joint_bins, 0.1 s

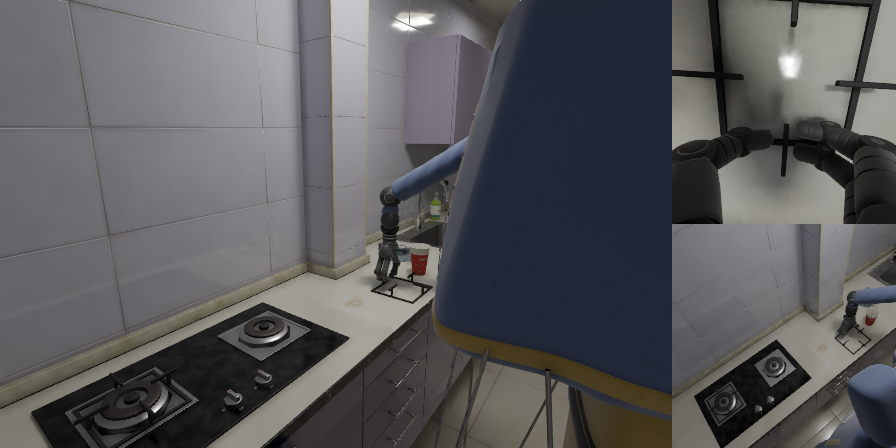R joints 79 83 -112 95 -57 -5 22, 521 -742 22, 0 -1 -100, 19 98 -1, 24, tips 0 -24 159, 15 22 160, -15 22 160. Torso joints 906. Base. Camera 72 656 637, 43 -87 -25, -90 -44 -1

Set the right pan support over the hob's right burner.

128 128 128 128 128 128 128 40 128 128 128 128 128 128 128 128 128 128 128 128 128
